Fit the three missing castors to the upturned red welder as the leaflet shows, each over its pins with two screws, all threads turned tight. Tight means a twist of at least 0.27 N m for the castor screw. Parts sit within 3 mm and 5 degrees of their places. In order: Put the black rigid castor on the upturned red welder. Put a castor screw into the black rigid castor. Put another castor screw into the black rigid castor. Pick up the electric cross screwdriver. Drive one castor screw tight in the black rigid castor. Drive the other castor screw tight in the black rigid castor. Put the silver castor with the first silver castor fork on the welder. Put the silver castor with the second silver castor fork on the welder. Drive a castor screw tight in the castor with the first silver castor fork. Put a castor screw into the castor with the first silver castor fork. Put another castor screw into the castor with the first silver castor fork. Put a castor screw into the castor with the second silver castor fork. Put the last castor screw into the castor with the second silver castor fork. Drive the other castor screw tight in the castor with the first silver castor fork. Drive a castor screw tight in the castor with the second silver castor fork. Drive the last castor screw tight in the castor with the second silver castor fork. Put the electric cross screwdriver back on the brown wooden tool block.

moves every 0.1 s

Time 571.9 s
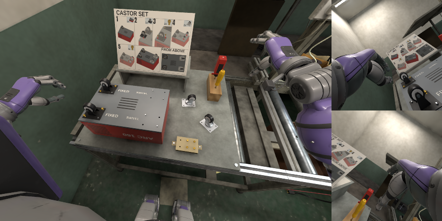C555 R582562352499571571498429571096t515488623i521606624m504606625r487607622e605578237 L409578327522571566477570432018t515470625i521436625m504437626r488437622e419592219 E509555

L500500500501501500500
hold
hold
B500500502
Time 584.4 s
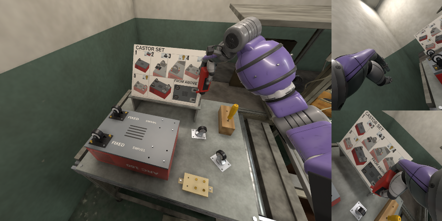C545 R544570368500600500482500598036t515520624i524571625m506571625r490542556e589562297 L378582277493571570506571430018t515470625i521436625m504437626r488437622e430596183 E485545

R453494483499490500500
R452494483500490501500
R452494483500490501500
R452493482500490500500
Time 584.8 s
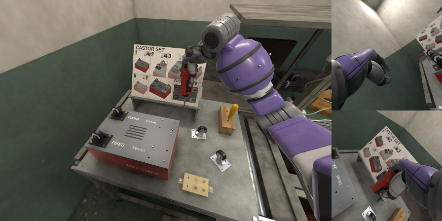C545 R523567361500600500468500595036t515520624i524571625m506571625r490542556e579564302 L378582277493571570506571430018t515470625i521436625m504437626r488437622e430596183 E485545

R453493483499490500500
R451494483499490501500
R453494483500490501500
R453494483500490500500
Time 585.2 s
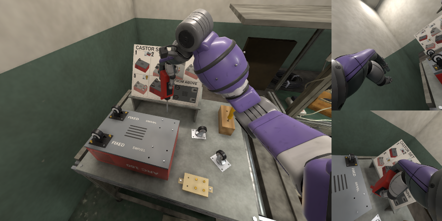C545 R502565353500600499454500589036t515520624i524571625m506571625r490542556e566564307 L378582277493571570506571430018t515470625i521436625m504437626r488437622e431596183 E485545

R453494483500490500500t503539485i497480494r500501500
R452493482500490501500
R453493482500491501500
R452493482499490500500
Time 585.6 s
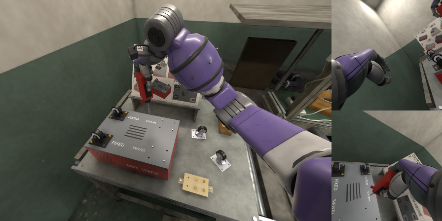C545 R481562346500600499441500581036t515520624i524571625m506571625r490543556e551561310 L378582277493571570506571430018t515470625i521436625m504437626r488437622e431596183 E485545

R452493483500490500500e468488504
R452493483500490501500e475480506
R453492482500490501500e480472508
R454490483500490501500e480468507
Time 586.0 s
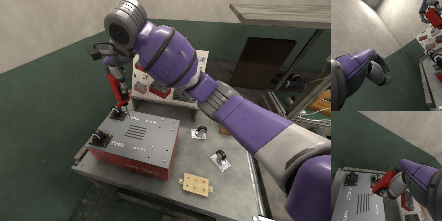C545 R460560338500600499429501571036t515520624i524571625m506571625r490543556e539553313 L378582277493571570506571430018t515470625i521436625m504437626r488437622e431596183 E485545

R454489483500490501500e473474502
R456494484500491501500e469485497
R460504485500492501500e471496494
R473514490500494501500e482504494
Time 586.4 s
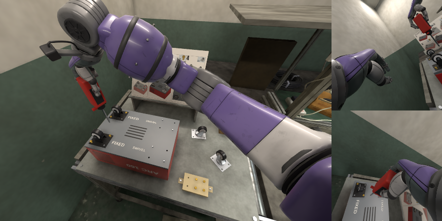C545 R441558331500600499420501560036t515520624i524571625m506571625r490543556e526545312 L378582277494571570506571429018t515470625i521436625m504437626r488437622e431596183 E485545

R488524495
R498527498
R501524499
R501514500
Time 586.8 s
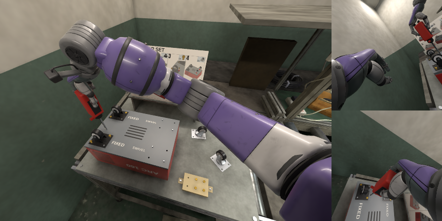C545 R437569330500600499419501558036t515520624i524571625m506571625r490543556e525551310 L378582277494571570506571430018t515470625i521436625m504437626r488437622e430596183 E485545

R500505500
hold
hold
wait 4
R502501498
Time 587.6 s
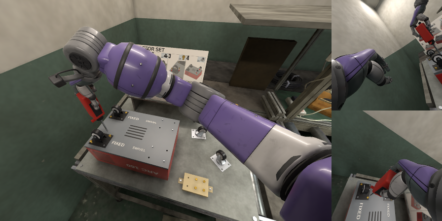C545 R437571330500600499419500558035t515520624i524571625m506571625r490543556e526552310 L378582277494571570506571430018t515470625i521436625m504437626r488437622e431596183 E485545

R505506496498500501500
R506508496
R504506498
R501505500
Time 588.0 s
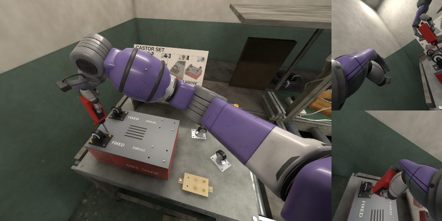C545 R439574329499600497419501558036t515520624i524571625m506571625r490543556e528555310 L378582277494571570506571430018t515470625i521436625m504437626r488437622e430596183 E485545

R499505500
R500505500
R500505499
R500505500
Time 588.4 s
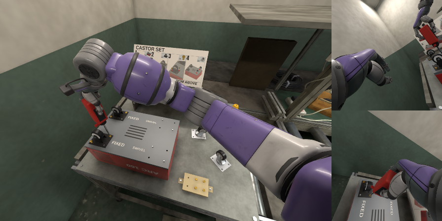C545 R439576329499600497419501558035t515520624i524571625m506571625r490543556e529557309 L378582277494571570506571430018t515470625i521436625m504437626r488437622e431596183 E485545

R500505500
R500506500
R501506500
R501506500
